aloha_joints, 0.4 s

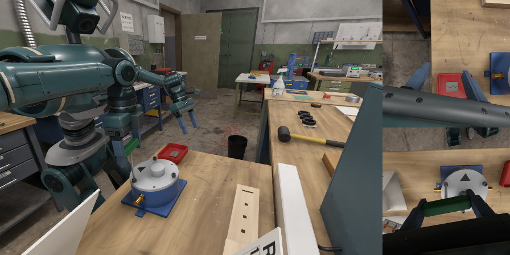R joints 106 66 -99 136 -82 90 -111, 312 -234 184, 0 -1 -100, 0 100 -1, 79. L joints 63 33 -68 122 -126 93 55, 429 64 132, 37 -17 -91, -41 -91 0, 66. Torso joints 440. Base. Camera 545 -623 443, -15 90 -40, 99 16 0
[1.104, 0.579, -1.187, 2.131, -2.200, 1.628, 0.955, 0.60, 1.856, 1.159, -1.730, 2.378, -1.423, 1.571, -1.936, 0.72, 0.440, 0.000, 0.000, 0.000]

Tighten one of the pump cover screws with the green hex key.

[1.104, 0.579, -1.186, 2.131, -2.200, 1.628, 0.955, 0.60, 1.876, 1.158, -1.757, 2.375, -1.420, 1.553, -1.086, 0.63, 0.440, 0.000, 0.000, 0.000]
